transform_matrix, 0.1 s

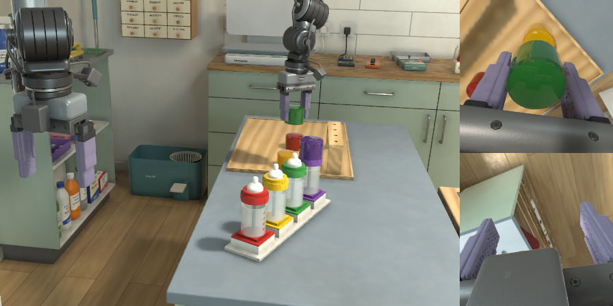R 369 -436 281, 0 0 -100, -94 -35 0, 94. L 265 405 170, 0 0 -100, -43 -90 0, 54. Base. Camera 1056 -884 605, -58 74 -35, 78 63 2
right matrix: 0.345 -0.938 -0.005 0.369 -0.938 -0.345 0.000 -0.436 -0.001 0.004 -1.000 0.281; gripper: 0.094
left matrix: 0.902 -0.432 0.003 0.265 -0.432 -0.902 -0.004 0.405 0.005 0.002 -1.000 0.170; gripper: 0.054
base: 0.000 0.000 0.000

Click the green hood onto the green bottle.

right matrix: 0.345 -0.938 -0.004 0.369 -0.938 -0.345 0.000 -0.436 -0.002 0.003 -1.000 0.282
left matrix: 0.902 -0.432 0.002 0.292 -0.432 -0.902 -0.003 0.364 0.003 0.002 -1.000 0.185; gripper: 0.046
